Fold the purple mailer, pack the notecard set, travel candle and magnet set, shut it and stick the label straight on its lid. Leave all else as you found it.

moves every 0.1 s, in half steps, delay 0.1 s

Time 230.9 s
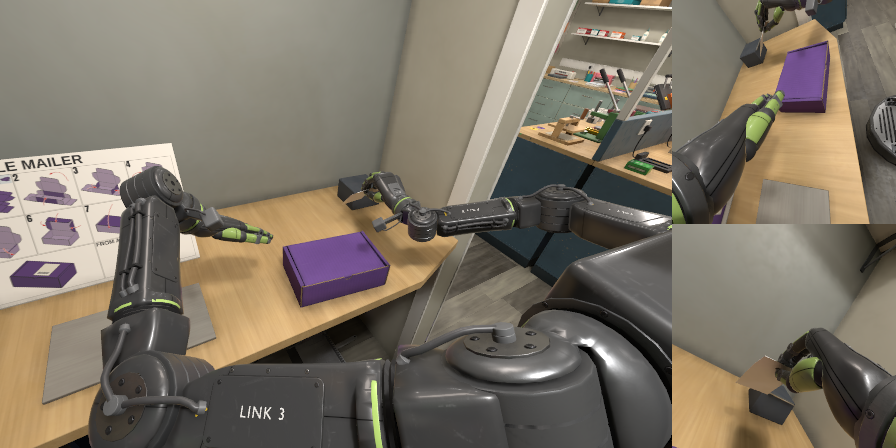C535 R532607443463557574475417551000t515542623i521552624m504554625r487548621l473551609e631581393 L459613366510599489448496415029t555396574i527357597m505346602r482355597l461377585e466584286

R471498404507504504500e453526481
R471500404505504503500t501512496i499492497m500494497r500499500e450526478
R469498403505502503500e445524475
R470498405508502502500e443524471
R471498404508504502500e442526465
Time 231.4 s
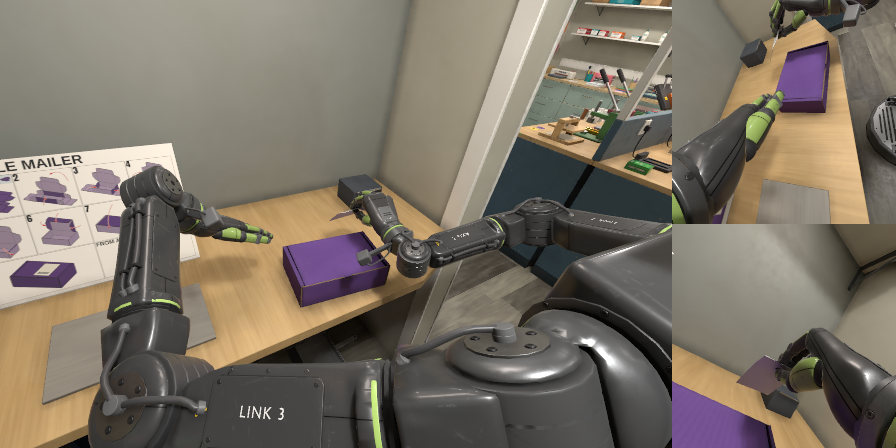C535 R523607417463552577479414547000t515542624i521552625m504553625r487548621l473551609e619587387 L459613366510599489448496415029t555396574i527357597m505346602r482355597l461377585e466584286

R471498404505504503500e439524462
R472498409505502503500e445530456
R484498444e467524469
hold
hold
